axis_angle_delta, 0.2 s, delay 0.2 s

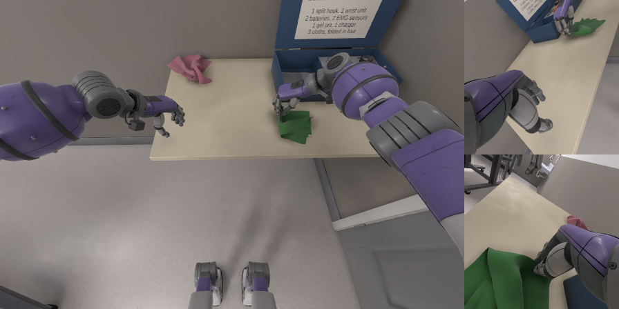R 627 -185 791, 2 9 -100, 28 96 9, 1, tips 15 36 125, 22 52 126, 4 52 126, -13 48 122. L 503 185 853, 0 0 -100, -82 58 0, 40, tips 15 -19 125, 21 -74 125, 4 -74 125, -13 -74 122. Base. Head 0 60. Camera 156 0 1286, 50 0 -87, 0 -100 0

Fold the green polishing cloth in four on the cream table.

right position: -0.3 4.9 0.0; rotation: 0.56 0.00 0.83 1.3; gripper: 0.0; thumb: 0.2 2.2 -0.8; index: -0.2 -1.2 -0.5; middle: 0.0 -0.7 -0.4; ring: 0.0 -0.2 -0.1
left position: 0.0 0.0 0.0; thumb: 0.0 0.0 0.0; index: 0.0 0.0 0.1; middle: 0.0 0.0 0.0; ring: 0.0 0.0 0.0
base: 0.0 0.0 0.0
